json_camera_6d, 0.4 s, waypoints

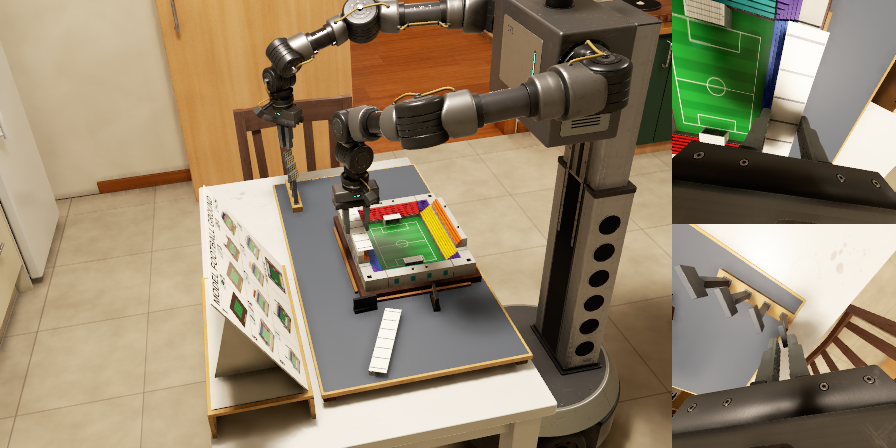R -147 -239 2001, 6 83 56, -83 -27 49, 12. L 52 7 1706, 5 83 56, -98 15 -13, 37. Base. Camera 1090, -6 -83 -56
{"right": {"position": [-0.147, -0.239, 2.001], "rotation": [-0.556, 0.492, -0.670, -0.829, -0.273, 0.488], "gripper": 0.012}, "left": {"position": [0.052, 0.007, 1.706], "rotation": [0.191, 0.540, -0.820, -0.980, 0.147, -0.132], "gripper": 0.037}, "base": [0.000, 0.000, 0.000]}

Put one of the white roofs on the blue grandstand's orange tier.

{"right": {"position": [-0.147, -0.239, 2.001], "rotation": [-0.556, 0.492, -0.670, -0.829, -0.273, 0.488], "gripper": 0.012}, "left": {"position": [0.052, 0.008, 1.706], "rotation": [0.191, 0.540, -0.820, -0.980, 0.147, -0.132], "gripper": 0.052}, "base": [0.000, 0.000, 0.000]}
